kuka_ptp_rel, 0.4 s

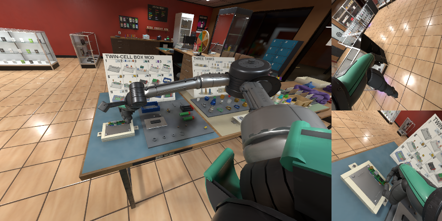R joints 121 58 -120 118 56 -59 75, 535 -194 37, 6 1 -100, 100 -4 6, 0, tips 17 36 106, 19 56 108, 7 44 72, -9 41 65, -21 40 58. L joints 109 68 -61 106 69 -112 58, 477 359 298, 0 0 -100, -85 -53 0, 96, tips 15 12 123, 21 -106 124, 4 -106 125, -13 -107 122, -28 -104 102. Torso joints 233. Base. Head -40 30. Camera 130 -59 400, 59 -56 -59, -64 -76 9

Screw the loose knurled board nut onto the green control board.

R: GRIP(4.3)
R: SET_thumb({thumb_x -4.0, thumb_y -2.9, thumb_z -1.0})
R: SET_index({index_x 3.8, index_y 4.5, index_z -0.9})
